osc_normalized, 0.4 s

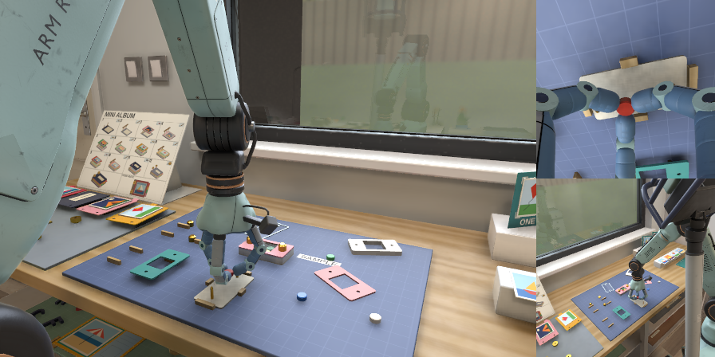R 338 205 27, 0 -1 -100, -90 43 0, 13, tips 0 -15 132, 13 7 132, -12 7 132. Base. Camera 6 -218 338, 69 68 -26, 70 -71 0

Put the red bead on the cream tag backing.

[-0.001, 0.000, -0.052, 0.000, 0.000, 0.000, 0.85, 0.000, 0.000, 0.000, 0.000, 0.000, 0.000, -0.006, -0.002, 0.000, 0.000, 0.000, 0.000]
